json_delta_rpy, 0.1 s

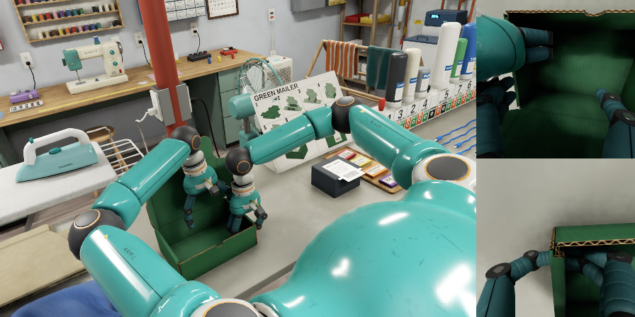R 483 -79 15, -6 0 -100, 5 100 -1, 4, tips 0 -8 128, 12 13 130, -12 13 130. L 551 -6 99, 0 -16 -99, 6 99 -16, 118, tips 0 68 146, 12 -67 147, -12 -67 147. Base. Camera -115 323 674, 73 -47 -49, -59 -80 -9

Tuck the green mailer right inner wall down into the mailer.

{"right": {"grip": 0.00, "thumb": {"thumb_x": 0.0, "thumb_y": -1.6, "thumb_z": 0.5}, "index": {"index_x": 0.0, "index_y": 1.0, "index_z": 0.5}, "middle": {"middle_x": 0.0, "middle_y": 1.0, "middle_z": 0.5}}, "left": {"position": {"x": 0.4, "y": 0.3, "z": -2.8}, "grip": 0.94}}
